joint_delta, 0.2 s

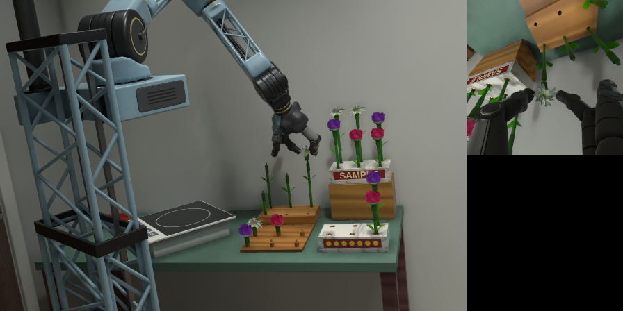R joints -34 66 -41 124 -40 -48 -31, 694 1 238, 52 9 -85, -12 99 4, 41, tips 0 -33 176, 30 108 170, 0 31 178, -30 105 171. Torso joints 846. Camera -715 -1321 666, 63 75 -21, 74 -66 -13

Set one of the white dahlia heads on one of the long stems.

R501504502495501502501485t500505499i500505496m500492498r500500500
